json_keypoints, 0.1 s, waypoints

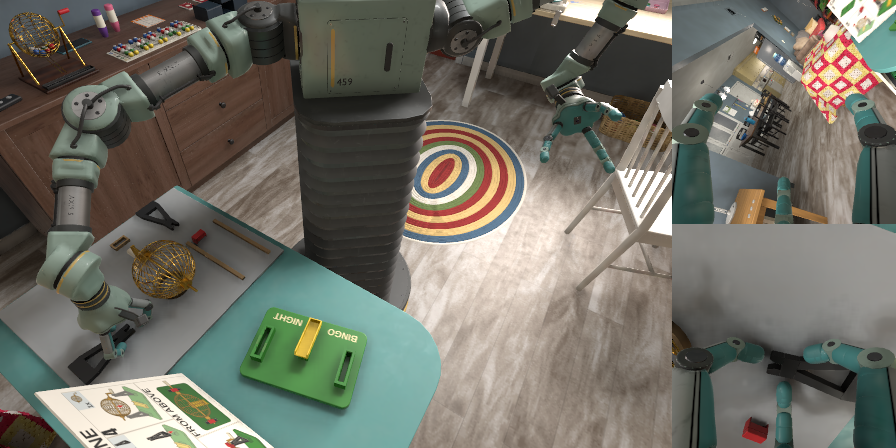R 482 -555 814, -1 0 -100, 56 -83 -1, 47, tips 0 -32 133, 27 16 133, -27 16 132. L 322 441 1101, 97 -24 -7, -25 -88 -41, 142, tips 0 82 147, 71 -41 147, -71 -41 147. Base. Camera 912 -166 1591, -66 9 -74, 12 99 1
{"right": {"points": [482.6, -555.1, 933.7, 463.0, -527.3, 813.9, 500.6, -582.5, 813.5], "thumb": [0.0, -31.9, 132.8], "index": [27.1, 15.9, 132.9], "middle": [-26.8, 15.7, 132.4]}, "left": {"points": [205.7, 469.4, 1110.0, 301.9, 369.7, 1068.0, 341.9, 511.9, 1134.7], "thumb": [0.0, 82.0, 146.6], "index": [71.1, -41.1, 146.5], "middle": [-71.1, -41.1, 146.5]}, "base": [0.0, 0.0, 0.000]}

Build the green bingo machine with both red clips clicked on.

{"right": {"points": [480.5, -555.3, 927.5, 462.9, -527.2, 807.4, 499.9, -582.9, 807.6], "thumb": [0.0, -31.9, 132.7], "index": [27.3, 15.9, 132.5], "middle": [-26.9, 15.7, 132.3]}, "left": {"points": [205.6, 470.3, 1109.7, 301.9, 370.5, 1067.9, 341.8, 512.7, 1134.6]}, "base": [0.1, 0.2, 0.001]}
